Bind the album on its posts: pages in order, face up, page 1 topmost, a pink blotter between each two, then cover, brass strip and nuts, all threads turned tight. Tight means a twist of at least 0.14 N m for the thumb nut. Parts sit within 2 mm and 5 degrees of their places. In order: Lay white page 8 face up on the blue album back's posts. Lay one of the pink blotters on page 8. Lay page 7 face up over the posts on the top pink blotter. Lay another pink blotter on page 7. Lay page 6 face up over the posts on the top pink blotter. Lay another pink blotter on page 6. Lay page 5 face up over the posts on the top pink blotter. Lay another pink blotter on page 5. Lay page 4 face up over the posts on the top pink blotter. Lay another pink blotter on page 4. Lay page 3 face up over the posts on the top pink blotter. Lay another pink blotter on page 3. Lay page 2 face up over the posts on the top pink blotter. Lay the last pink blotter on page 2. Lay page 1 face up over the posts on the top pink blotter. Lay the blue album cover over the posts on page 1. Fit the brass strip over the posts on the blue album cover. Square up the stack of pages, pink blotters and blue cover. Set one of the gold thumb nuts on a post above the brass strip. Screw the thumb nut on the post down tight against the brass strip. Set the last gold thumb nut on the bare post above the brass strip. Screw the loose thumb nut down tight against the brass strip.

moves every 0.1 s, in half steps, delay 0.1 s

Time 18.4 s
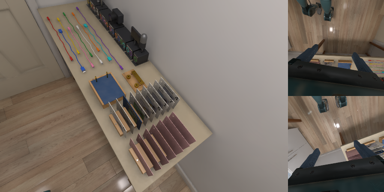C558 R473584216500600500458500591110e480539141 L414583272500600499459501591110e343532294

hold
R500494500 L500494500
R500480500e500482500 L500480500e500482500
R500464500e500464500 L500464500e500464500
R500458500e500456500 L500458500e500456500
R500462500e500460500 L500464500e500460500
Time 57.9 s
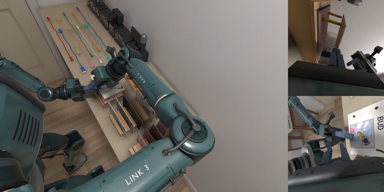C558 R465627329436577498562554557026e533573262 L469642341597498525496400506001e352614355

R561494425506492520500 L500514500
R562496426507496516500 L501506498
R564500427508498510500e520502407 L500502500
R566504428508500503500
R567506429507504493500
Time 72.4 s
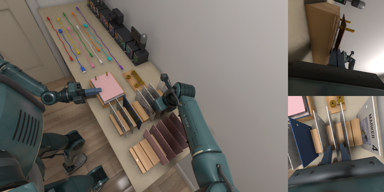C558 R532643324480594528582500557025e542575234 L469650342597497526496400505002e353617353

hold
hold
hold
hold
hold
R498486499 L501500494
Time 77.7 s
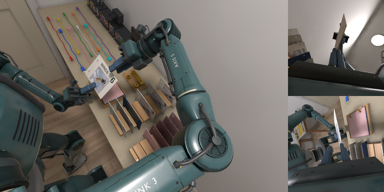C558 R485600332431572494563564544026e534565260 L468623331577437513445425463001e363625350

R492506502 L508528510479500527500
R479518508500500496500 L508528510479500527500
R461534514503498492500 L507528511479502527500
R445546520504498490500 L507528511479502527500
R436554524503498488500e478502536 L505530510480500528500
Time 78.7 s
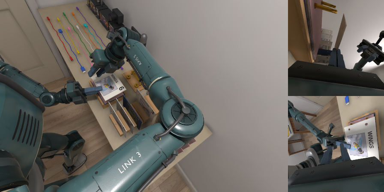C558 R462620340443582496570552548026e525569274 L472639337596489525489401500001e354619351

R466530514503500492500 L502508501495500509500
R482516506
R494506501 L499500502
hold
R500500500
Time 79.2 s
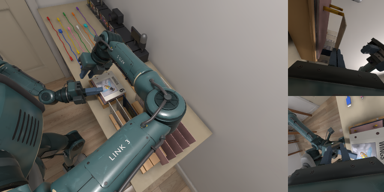C558 R453627343447585497573547550026e519570280 L472641337597498526496400506001e353618352

hold
R505500496502498501500 L499500502
R513500487502498504500 L496500507
R531498470502496508500 L493502512
R548496452503494514500 L492502514
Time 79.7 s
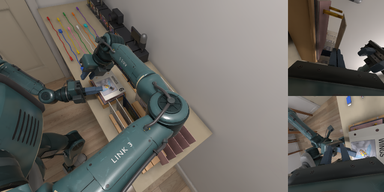C558 R455627341445584497571548551026e521571278 L471641339597497526496400505001e353618352

R561496439507492519500 L490502513
R565496432507490523500 L489504514
R566494431507490523500 L493508512
R566494431507492523500 L497514505
R567496429507492523500 L500514500
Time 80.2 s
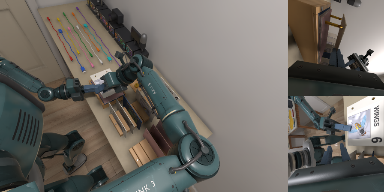C558 R472626324431572498557557560026e535578257 L469643342597497526496400505001e351615354

R569498430506494518500 L500508500
R570500433506498509500
R570502433509500501500e516490416
R573506432509504494500
R576510434508506484500
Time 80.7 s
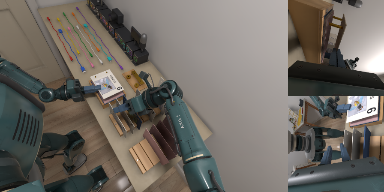C558 R492626305424565502550557565026e541581232 L469644342597497526496400505001e352615354

R574514437508508476500
R572514441509510470500
R570514444508512468500
R566514447509512466500
R565514448508510465500
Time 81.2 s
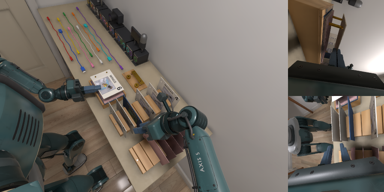C558 R514630287447583516570533563026e540574203 L469644342597497526496400505001e352615354

R565514448507510466500
R565512448508510468500
R568512448508510468500
R558510456507508474500
R541506469504504482500
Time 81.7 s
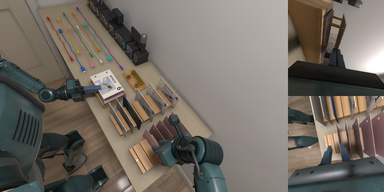C558 R531633275474593526581507558026e534571188 L469644342597497526496400505001e352615354

R523504481502502489500
R510502492500502496500
hold
hold
R499508502 L500506500
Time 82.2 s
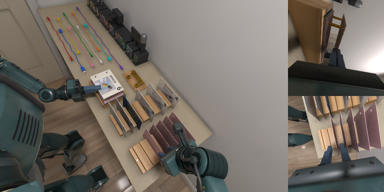C558 R535634271481594528582500557026e531570182 L469644342597497526496400505001e352615354

R499518502 L500512500
R500532500e504498505 L500516500
R500540500e505500508 L500518500
R499534502e503510507 L500516500
R499524502e503508507 L500512500
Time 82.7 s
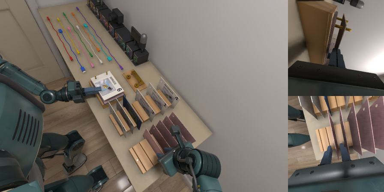C558 R535641271480594528582500557026e532570184 L469648342597497526496400505001e353617353

R500512500 L498508499
hold
hold
R500500500500500500474 L500500500500500500510
L500500500500500500507
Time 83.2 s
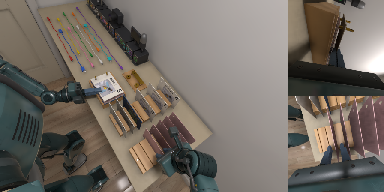C558 R535643271481594528582500557022e532571184 L469649342597497526496400505005e353617353

hold
hold
hold
hold
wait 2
R500486500 L503500492
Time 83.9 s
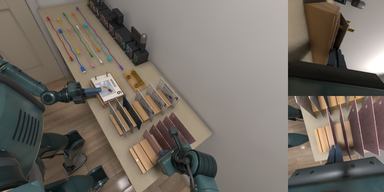C558 R535643272481594528583500556001e532571184 L469649342597497526496400505006e353617353

R500468500 L503498483
R500440500 L503498469
R499416502 L503500457
R499404502 L502500454
R499402502 L504496460501500498500
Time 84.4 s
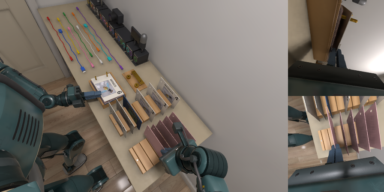C558 R535631272481594528582500557001e532569182 L470649336597497526496400505006e353620350

R496408507499500502500 L500490474505500491500
R485420517497500505500 L496484488511500486500
R468444537494500510500 L494476499517500480500
R451470557491500515500e533486568 L492468502520500475520
R441490569487500520500 L490466501522500471500
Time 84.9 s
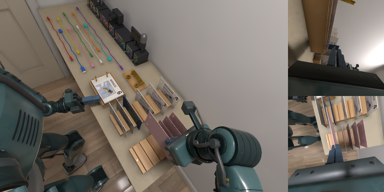C558 R531608275477594526582504557001e534565187 L469645330596486526486401497006e355623346

R435496575486500519500 L490464501522498471500
R431500577486500519500 L488466500522498471500e516504508
R431500577486500522500 L486466501522500471500
R432500576486500522500 L487466502521500473500
R431498577487500520500 L488466500521500473500
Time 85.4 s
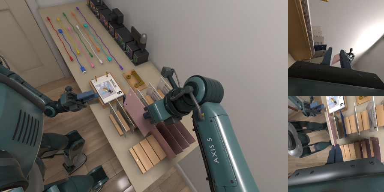C558 R513607295459591513579528554001e543564213 L466636330587456520461411476026e358624348

R431496577487500520500 L487466499521500470500
R434496577487502520500e491506595 L487470499521498470500
R434498577487502520500e483508595 L489474498519498477500
R432498576487500520500e476514596 L491478499516500482500
R434498572487500520500e471512588 L494486501510500487500
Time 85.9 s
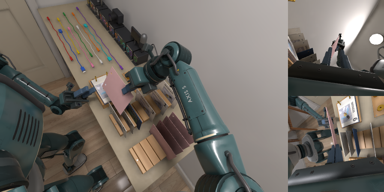C558 R494606316442582501572550549001e541566242 L462627329573432510441430460026e362625349

R443496566488500519500 L499492502
R459496548493500512500 L507488500
R476498527497500508500 L516482501
R491500511500502504500 L527474502
L534468502
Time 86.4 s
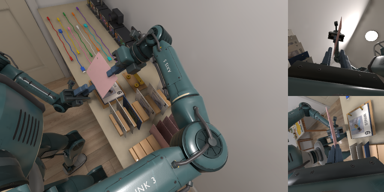C558 R480605331431572493563564544001e534569261 L463623330569428507437436457026e364626350

R500500500 L527472502
L518480502e512498507
hold
hold
hold
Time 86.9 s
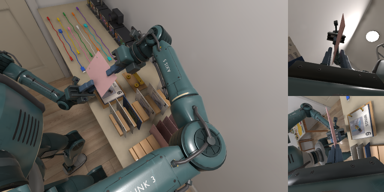C558 R480605332431572494563564543001e534569261 L469617330569428507437436457026e367626351

L500500500501500498474
hold
hold
hold
hold
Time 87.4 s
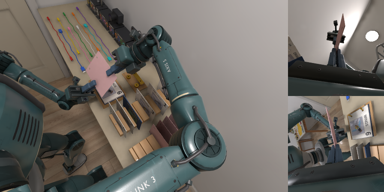C558 R480605332431572494563564543001e534569261 L469617330569427507437436456002e367626351

hold
hold
hold
R500500500500500500525
hold
hold
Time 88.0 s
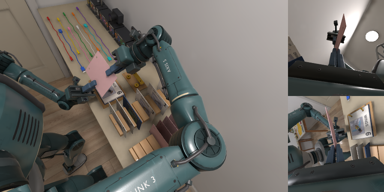C558 R480605332431572494563564544009e534569261 L469617330569428507436436457000e367626351

hold
hold
hold
R509490501 L496506500499500502500
R525474501 L490516501497500505500
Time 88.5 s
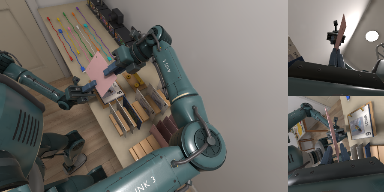C558 R480605332431572494563564544026e534569261 L469617330569428507437436456000e367626351

R529470502 L489522503492500509500
R520480503 L499524506488500516500
R509492501 L506524509483500520500
L507526511481500523500
R497502501 L507528511479502527500
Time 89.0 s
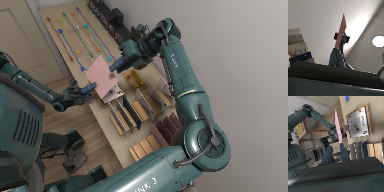C558 R485600332431572494563564544026e534566261 L469623332578439514446424465000e363625350

R492506502 L507528511479502527500e481486505
R479518508500500496500 L507528511479500527500e482486506
R461534514503498492500 L507530511480500528500
R445546520504498490500 L505530510479502527500
R434554523503498488500 L506530509479502527500
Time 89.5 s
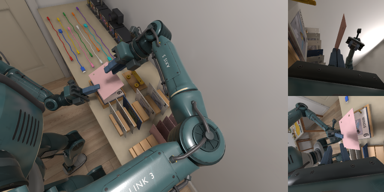C558 R479605334434575494565561545026e533567263 L471632335591465523468407483000e358622351

R430560525504498486500 L506528509480500525500
R428562526506498487500 L504528509480500525500
R433558525506498487500 L504528509483500524500
R437554522506498487500 L503524507485502521500
R448544520504498490500 L502516504489502514500
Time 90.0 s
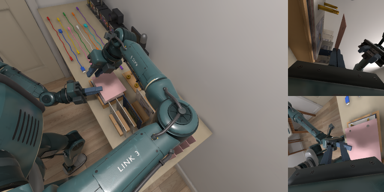C558 R460622341444582496571551549026e524571274 L472639337596491526491400501000e353619350

R464530513501500494500 L502506501493500507500
R481516507502500497500 L502502501
R493506503501500498500
hold
hold
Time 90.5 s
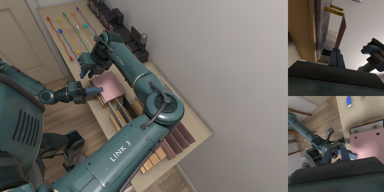C558 R453628343447585497573547550026e519573279 L472641337597498525496400506000e353619351

hold
R507496488502496508500 L496500507
R516496474504492517500 L491500511
R529494457508490526500 L490502513
R540494443509488531500 L490502513e498486515
R548494433511488532500 L492504514
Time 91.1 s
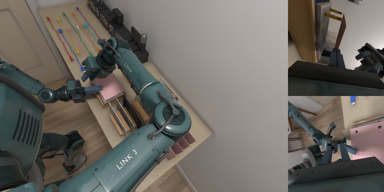C558 R456627338438579497564553555026e525577272 L471641339597497525496400506000e352617352

R554494428513490529500 L492506514
R559500424514496516500 L493510507
R562508426514502499500 L496514502
R559512435513508482500 L499512502
R552514445511512471500e528462421 L500506500
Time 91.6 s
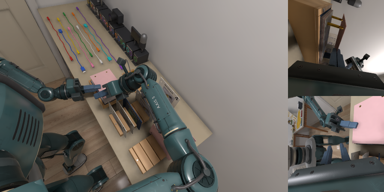C558 R472626318425566502551556565026e537585246 L469643342597497525496400506000e351615354

R546516456511512467500e520460433 L500502500
R542516462510512464500
R540516466508512465500
R540514466508510465500
R539512468508510465500
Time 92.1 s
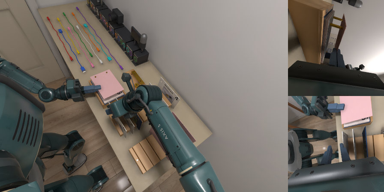C558 R485631306450585518572530563026e542576227 L469644342597497526496400506000e351615354

R535512470509510466500
R530512474507510469500
R526508481504508474500
R516504489502504485500
R505502496
